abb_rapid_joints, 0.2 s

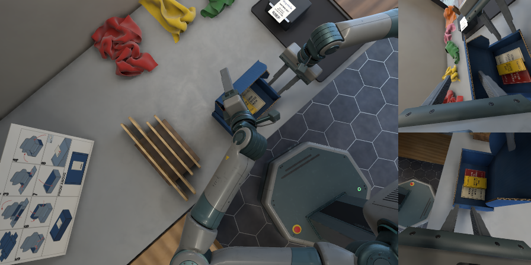R joints 75 18 -80 94 88 -73 -29, 577 83 833, -8 42 -90, 98 20 0, 36. L joints 74 64 -73 128 51 -57 -18, 650 247 963, 71 -32 -62, -69 -15 -71, 85. Torso joints 625. Base. Camera 492 464 1858, 9 -6 -99, -52 -85 0
T_ROB_R: MoveAbsJ [75.3,17.9,-80.2,94.1,88.1,-73.4,-28.7], vmax, fine, tool0;
T_ROB_R: g_MoveTo 35.7;
T_ROB_L: MoveAbsJ [74.1,64.0,-73.1,127.7,50.8,-56.8,-18.3], vmax, fine, tool0;
T_ROB_L: g_MoveTo 85.0;
Set_torso [624.7];
Set_base [0.0,0.0,0.0];

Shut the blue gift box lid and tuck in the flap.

T_ROB_R: MoveAbsJ [74.8,17.3,-81.7,93.8,86.4,-73.6,-28.2], vmax, fine, tool0;
T_ROB_R: g_MoveTo 36.2;
T_ROB_L: MoveAbsJ [77.7,62.3,-73.2,120.1,69.9,-58.1,-25.6], vmax, fine, tool0;
T_ROB_L: g_MoveTo 98.9;
Set_torso [623.6];
Set_base [-0.1,0.0,0.0];
